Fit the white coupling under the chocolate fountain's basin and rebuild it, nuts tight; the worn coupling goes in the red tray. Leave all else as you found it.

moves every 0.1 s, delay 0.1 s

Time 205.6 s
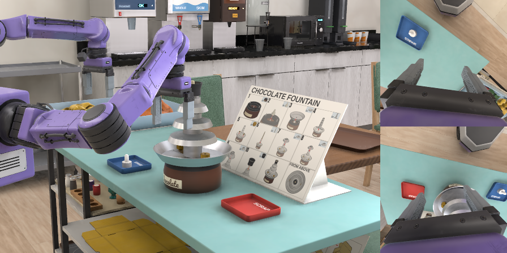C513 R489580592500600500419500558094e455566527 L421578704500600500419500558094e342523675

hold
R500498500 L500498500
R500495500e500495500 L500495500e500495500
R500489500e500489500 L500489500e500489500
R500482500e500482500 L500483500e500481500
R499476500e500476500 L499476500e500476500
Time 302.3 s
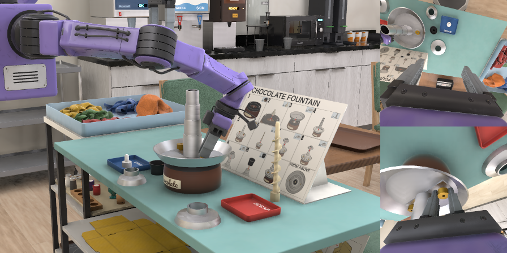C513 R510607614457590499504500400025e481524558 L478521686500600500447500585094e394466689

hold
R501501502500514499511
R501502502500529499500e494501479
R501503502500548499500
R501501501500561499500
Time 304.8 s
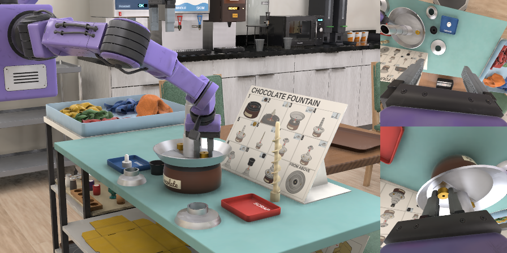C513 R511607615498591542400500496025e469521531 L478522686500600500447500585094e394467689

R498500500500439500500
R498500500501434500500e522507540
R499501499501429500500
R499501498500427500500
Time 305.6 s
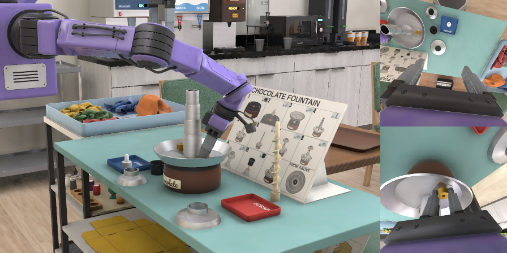C513 R510607614457590504489499401025e481524557 L478522686500600500447500585094e394466689

hold
hold
R501498501
hold
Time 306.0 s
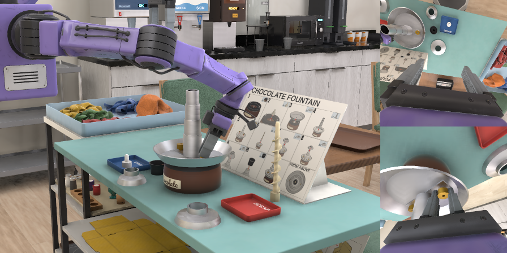C513 R510607614457590499503501400025e481524558 L478521686500600500447500585094e394466689

hold
hold
R501501502500513499511
R501502502500528499500
R501502501500547500500
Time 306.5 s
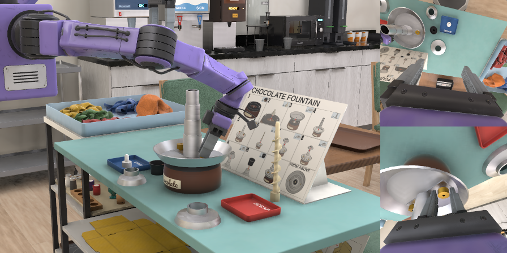C513 R510607615457590502497500400036e481524556 L478522687500600500447500585094e394466689

R501501501500561500500
R500500501500569500500e480495450
R500499502500573500500
R500498503501574500500
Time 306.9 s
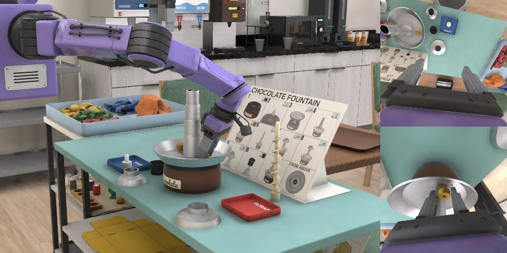C513 R511607615468591527436500423036e476522542 L478522686500600500447500585094e394467689

R502497504501574500500
R502498503501572500500
R503498502501569500500
R502499500502565500500e486500483 Le500499500
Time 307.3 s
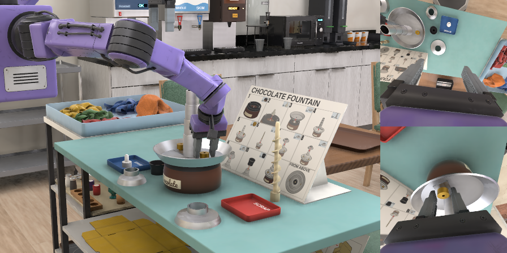C513 R511607616498591541400500495036e468520530 L478522686500600500447500585094e394467689

R502500499502562500500
R502501498502557500500
R502501498501551499481
R501500499501531499500
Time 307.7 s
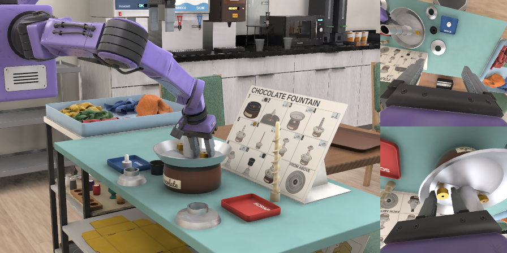C513 R512607615524591534419500559036e467520529 L478522686500600500447500585094e394467689

R501499501500503499500
R499499502500477500500
R499499502500460501500
R498499502500452500500
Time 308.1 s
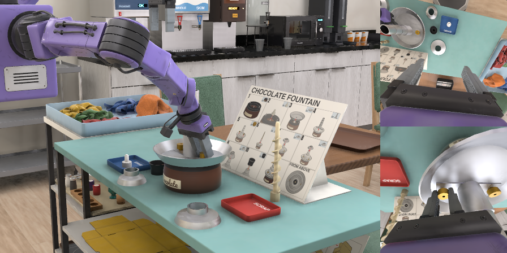C513 R512607615526591533421501562025e466520528 L478522686500600500447500585094e394467689

R498499502500450500490e502503502 Le500499500
R497499502500449499500
R497499502501448500500
R497499501501446500500
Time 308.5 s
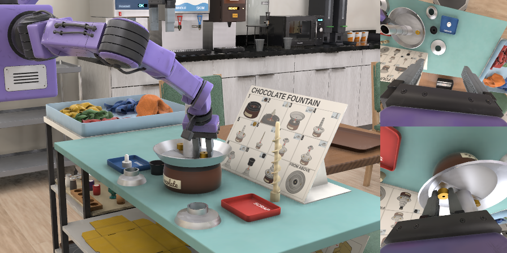C513 R512607615505591541401500511025e468520530 L478521686500600500447500585094e394466689

R497499501501444500500
R497499501500439500500
R498500500500434500500e522507540
R498500499500429500500
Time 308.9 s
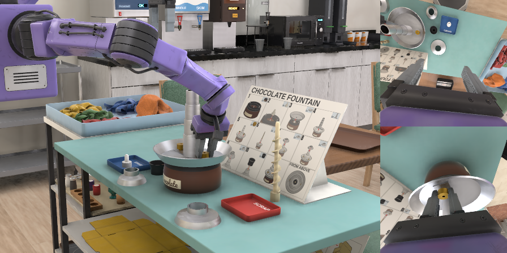C513 R511607615478591536414500449025e474521540 L478522686500600500447500585094e394466689

R499500499501427500500
R499500498501432500500
R500500499501442500500
R500499499500459500500
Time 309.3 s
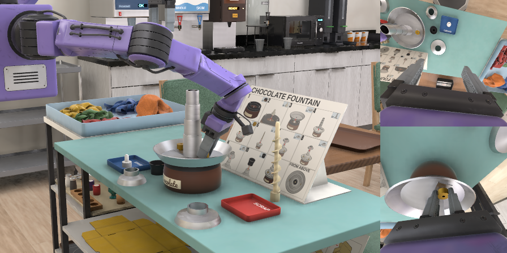C513 R510607614458590510475500403025e480523555 L478522686500600500447500585094e394466689

R500497500500477499500
hold
hold
hold
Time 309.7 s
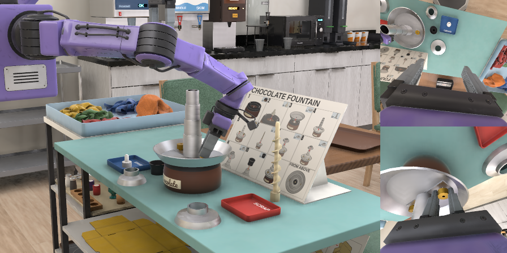C513 R510607614457590499503500400025e481523558 L478522686500600500447500585094e394466689

hold
R500501501500514500511
R500502502500529500500e494502480
R500502503500548500500
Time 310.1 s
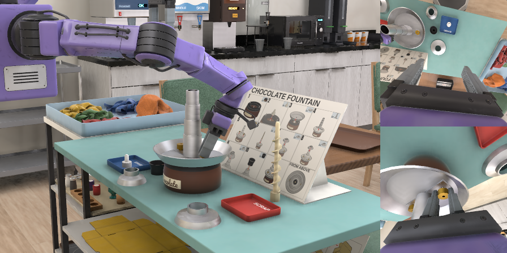C513 R510607614458591502497500400036e481523556 L478522686500600500447500585094e394466689

R500501501500561500500
R501499502501569500500
R500499502501573500500
R500498503501574500500e473496452
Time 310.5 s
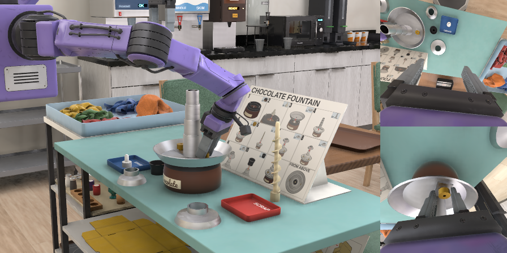C513 R511607615468591527435500424036e476521542 L478522686500600500447500585094e394467689

R501499503501574500500
R502498502501571500500
R503498501501568500500
R503499500502564500500
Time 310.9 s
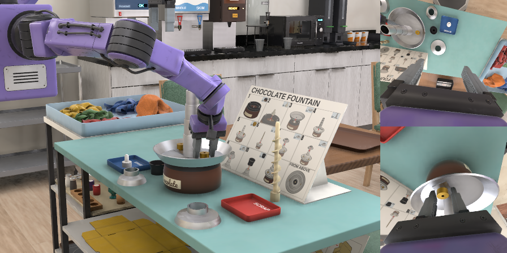C513 R511607615498591541400501495036e468520530 L478522686500600500447500585094e394466689

R503500499502561500500
R502500499501556500500
R501500499501551500500
R501500499501533499481
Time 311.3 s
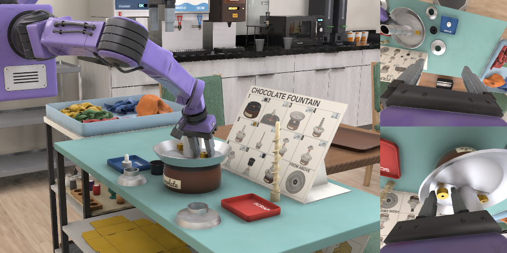C513 R512607615524591534419500558036e467519529 L478522686500600500447500585094e394466689

R501500500500506499500e500502499
R498500502500479500500
R498500502500461501500
R497500502500452500500
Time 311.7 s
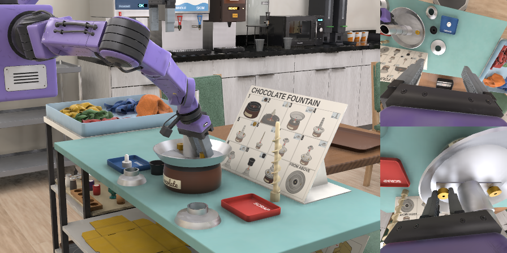C513 R512607615527591532423501563025e466520528 L478522686500600500447500585094e394467689

R497500502500449500500
R497500502500449500500
R497500502500449500500
R496500502501447500500e513504518 Le500499500
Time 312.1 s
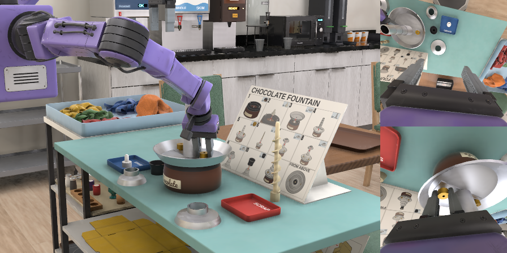C513 R512607615505591541401500512025e468519530 L478522686500600500447500585094e394467689

R496500501501445500500e516504523
R497500501501440500500e519506531
R497500500500435500500
R498501500500430500500
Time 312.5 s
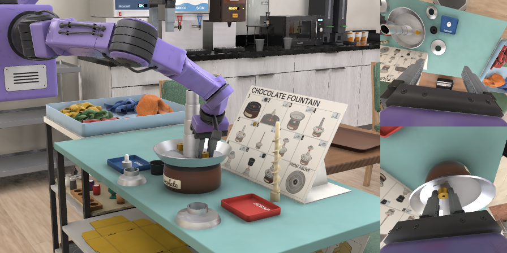C513 R511607615480591537413500451025e474521539 L478522686500600500447500585094e394466689

R498501499500427500500
R499501499500431500500e518509548
R499501499500440500500
R500500499500457500500
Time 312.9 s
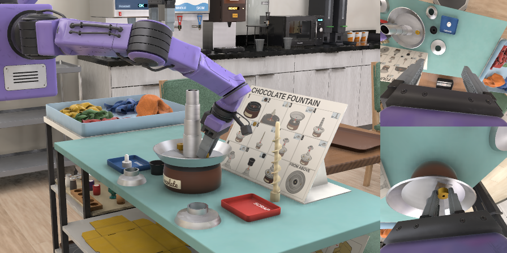C513 R510607614459591511473500404025e480523554 L478522686500600500447500585094e394466689

R500498500501475500500
hold
R500497501
hold
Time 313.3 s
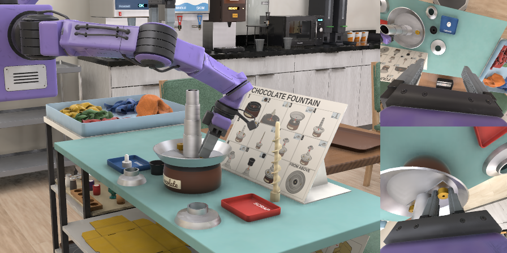C513 R510607614458591499502500400025e481523558 L478522686500600500447500585094e394466689

hold
hold
hold
R500501501500513500511
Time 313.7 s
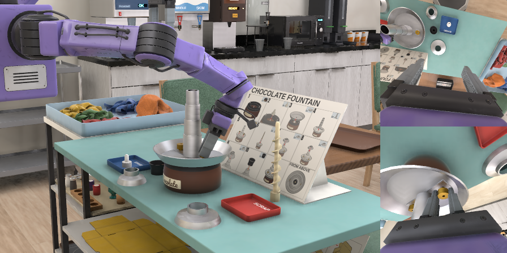C513 R510606614458591499502500400025e481523558 L478522686500600500447500585094e394466689

R500503502500528500500
R499503501500547500500
R499502502500561500500
R500500501500570500500e479495449
